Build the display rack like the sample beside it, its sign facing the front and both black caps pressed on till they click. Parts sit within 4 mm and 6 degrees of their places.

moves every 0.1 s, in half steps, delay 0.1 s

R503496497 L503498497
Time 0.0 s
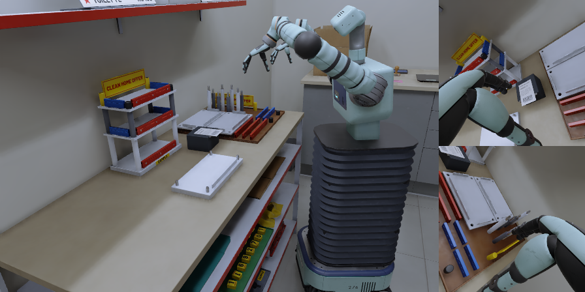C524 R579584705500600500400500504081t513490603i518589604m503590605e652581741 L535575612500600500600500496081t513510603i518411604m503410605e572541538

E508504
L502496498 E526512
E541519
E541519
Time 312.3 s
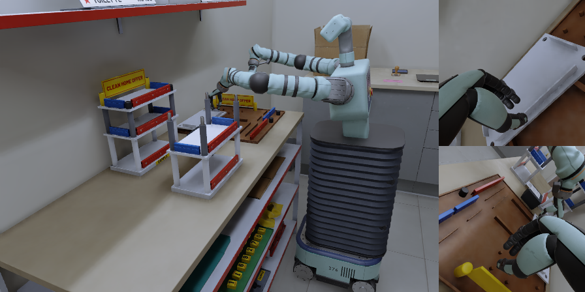C524 R541619724500600500457500410016t512525604i518554606m503554605e619594755 L486635673501600499590499457015t513474604i517447605m503445605e539584593

L489530505t500502500i500499500m500501500
L501516497
Li500498501
hold
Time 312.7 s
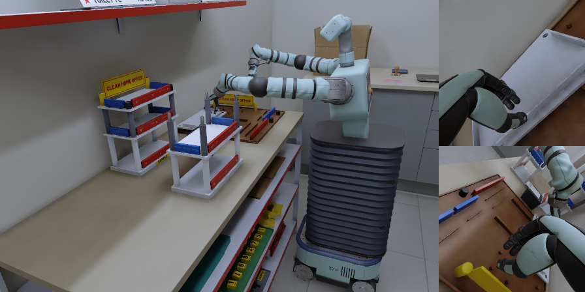C524 R541619724500600500457500410016t512525604i518554606m503554605e619594755 L482641674500600500590500457015t513474604i517447605m503446605e538589598

hold
hold
hold
L503508501
L503520501499502498500
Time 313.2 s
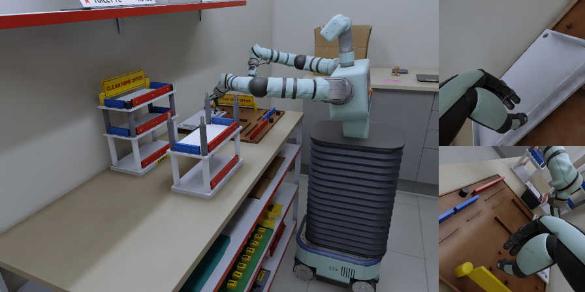C524 R541619724500600500457500410016t512525604i518554606m503554605e619594755 L482641674500600500590500457016t513475604i517446606m503446605e538589597

L502524499
L502522499
L502520499
L504514498
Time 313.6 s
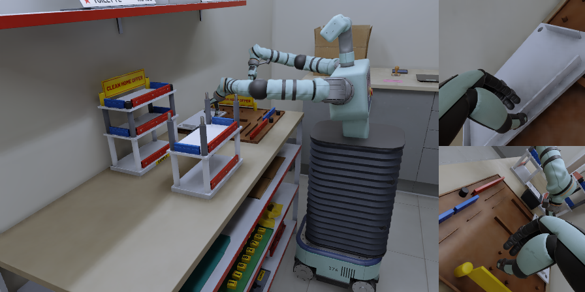C524 R541619724500600500457500410016t512525604i518554606m503554605e619594755 L482647675501600500590499456016t513475604i517446606m503446605e538592599

L504506498
hold
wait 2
Lt500496500i500506499m500505500
Li500506499
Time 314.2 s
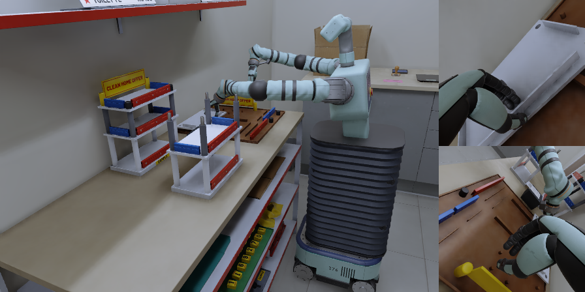C524 R541619724500600500457500410016t512525604i518554606m503554605e619594755 L482648675501600500590499456016t513475604i517446606m503446605e538594599

Li500505500
Lt500497500i500504500m500505500
Lt500497500i500504500m500505500
Li500505500m500505500
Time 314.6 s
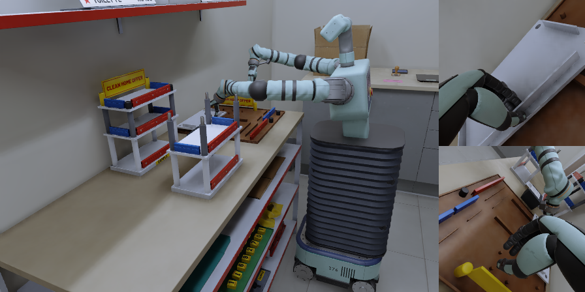C524 R541619724500600500457500410016t512525604i518554606m503554605e619594755 L482648675501600500590499456007t513471604i517452605m503452605e538594599

Lt500497500i500504500m500505500
Lt500496500i500504500
L513498494t500494498i500504498m500502499
L529498486t502481492i499512494m500506496e499486480
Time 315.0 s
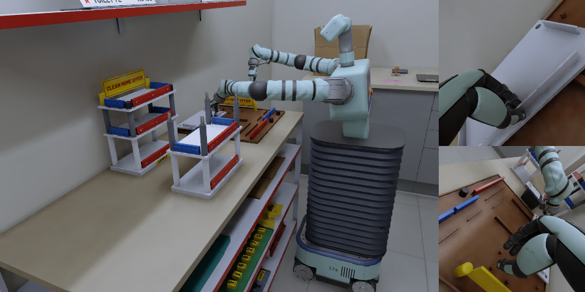C524 R541619724500600500457500410016t512525604i518554606m503554605e619594755 L482648675501600500590499456001t513469604i518456606m503456606e538594599

L544498477t504470483i498520488m501511493e498484468
L557496471t504469481i498522486m501512492
L565496469t504469482i498523487m502513493
L565496469
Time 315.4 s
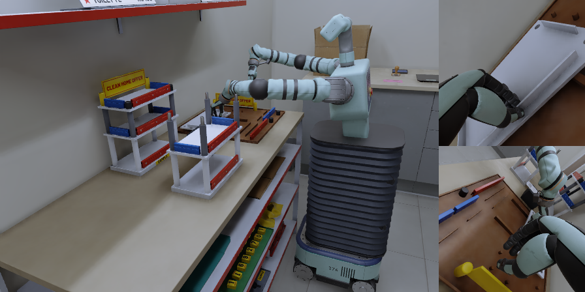C524 R541619725500600500457500410016t512525604i518554606m503554605e619594755 L491649671500600500590500456000t513466603i518457605m502457605e538590591

L565496469
L565496469
L565498469
L563498470
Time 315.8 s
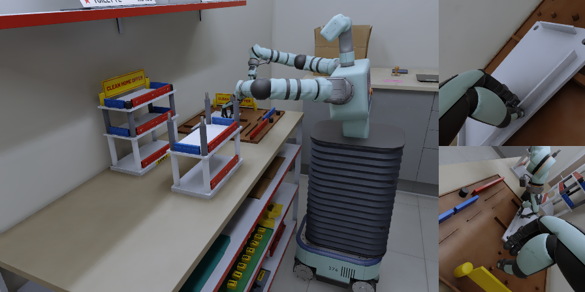C524 R541619724500600500457500410016t512525604i518554606m503554605e619594755 L505649664500600500590500456000t513467604i517457605m503457605e539588581

L563498470
L565498469e506484480
L558498472e505486482
L545498478
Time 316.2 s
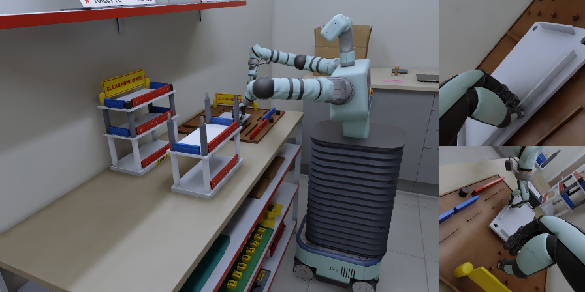C524 R541619724500600500457500410016t512525604i518554606m503554605e619594755 L519649657500600500590500456000t513467604i517457605m503458605e540585574

L529498486
L513498494
hold
hold
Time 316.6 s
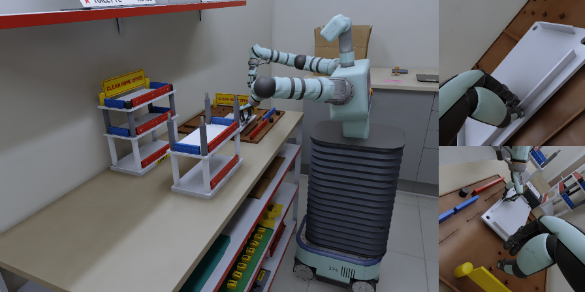C524 R541619724500600500457500410016t512525604i518554606m503554605e619594755 L525649654500600500590500456000t513467604i517457605m503458605e541584572

hold
hold
hold
L503498501
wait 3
Lt502483493i499512495m501506497
Lt499500500i500501500m500501500
Lt500501500i500499500m500499500
Lt500501500i500499500m500498500
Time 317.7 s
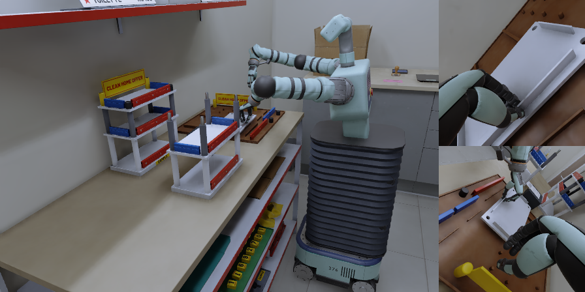C524 R541619724500600500457500410016t512525604i518554606m503554605e619594755 L525649654501600500590499456000t513468604i517457605m503457605e540584572

Lt500501499i500498499m500498499
Lt500502500i500497500m500497500
Lt500507500i500490500m500491500
Lt500508500i500491500
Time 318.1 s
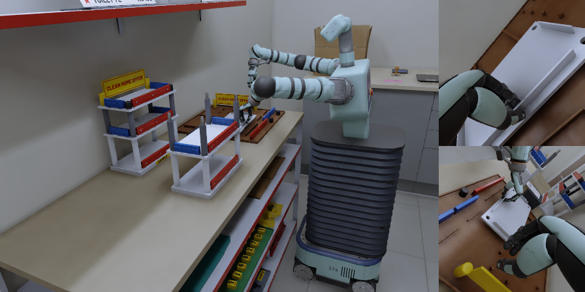C524 R541619724500600500457500410016t512525604i518554606m503554605e619594755 L525649654501600500590499456003t513470604i517455605m503455605e540584572

L502496499t500505500
Lt500501500m501497500
hold
L502496499
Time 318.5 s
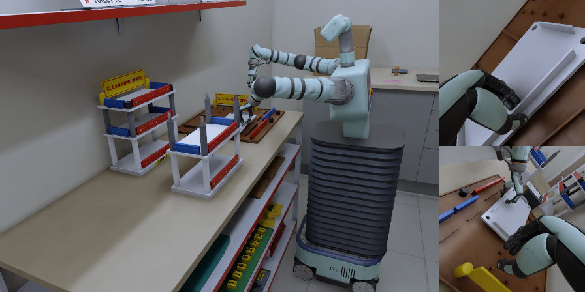C524 R541619724500600500457500410016t512525604i518554606m503554605e619594755 L525649654501600500590499456017t513476604i517446605m503447605e540584572

R500498496 L502484499i500501500
R498502490 L501466497499502503500
R493508481 L493460490500516504500
R489512472500498500500 L480472476498536505500
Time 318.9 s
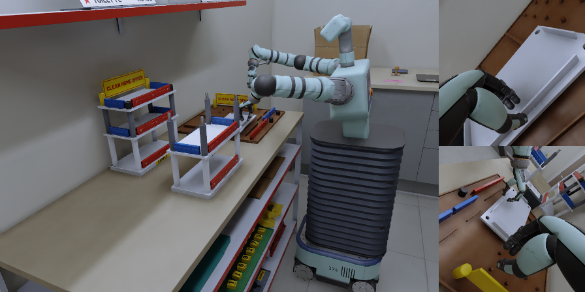C524 R540620723500600500457500410016t512525604i518554606m503554605e618594755 L525644654499600500589500454016t513475604i517447605m504446605e541582571

R485514463 L469486468497550508500
R479518457 L466490465497554508500
R478522453500498500500 L466490465495554509500
R478522453 L468490466496554511500
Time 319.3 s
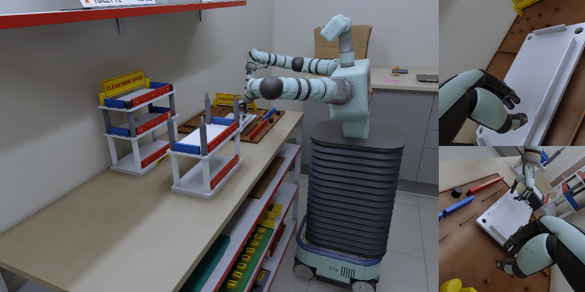C524 R536624715500600500458500409016t512525604i518554606m503554605e614596751 L518641647494600499566503425016t513475604i517447605m504446605e545582559

R478522455 L469490468498554510500
R478522455501498502500 L469488468496556511500
R478522455 L467488467496556511500
R478522455500498500500 L467490467496556511500
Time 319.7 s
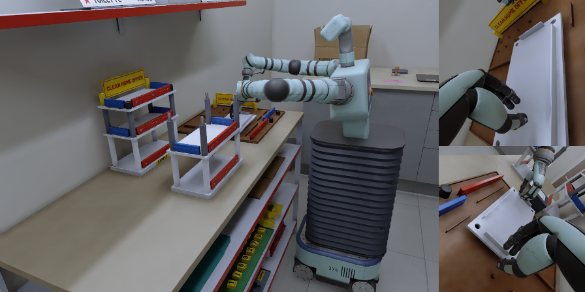C524 R530630705500600500459500409016t512525604i518554606m503554605e608599745 L510639640486599500529505405016t513475604i517447605m504446605e549582551

R478522455 L468490466496556511500
R481520456498498501500 L469490468495556509500
R485522463 L469490468495554509500
R491524476 L470490470496554511500
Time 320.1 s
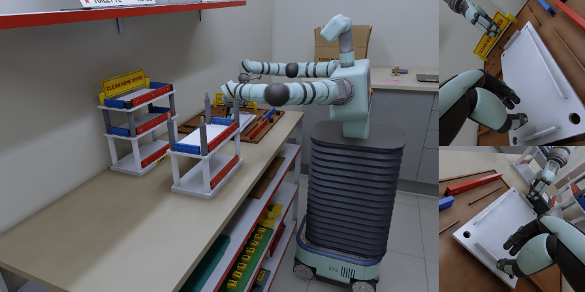C524 R525636694501600500461500408016t512525604i518554606m503554605e602602737 L502638633480598505488503401016t513475604i517447605m504446605e549586550

R497520488501500502500 L478498477497544508500
R501514497 L490516487498524505500
R504508500 L497518495499510503500
L502508499
